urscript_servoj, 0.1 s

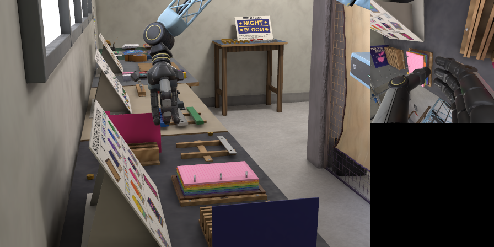R joints 13 53 20 87 23 54 60, 776 153 165, -15 57 -81, 19 -79 -58, 7, tips 0 -16 176, 30 14 178, 0 14 178, -30 14 178. Torso joints 588. Camera 561 1594 526, 11 -96 -26, -99 -10 -2
servoj([0.2321, 0.9307, 0.3485, 1.5127, 0.4068, 0.9357, 1.0551])
rq_move(243)
set_thumb([0.000, -0.016, 0.176])
set_index([0.030, 0.014, 0.178])
set_middle([0.000, 0.014, 0.178])
set_ring([-0.030, 0.014, 0.178])
set_torso([0.588])

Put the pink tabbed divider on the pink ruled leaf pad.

servoj([0.0960, 0.9070, 0.2055, 1.3856, 0.2559, 0.9653, 1.2017])
set_ring([-0.030, 0.015, 0.178])
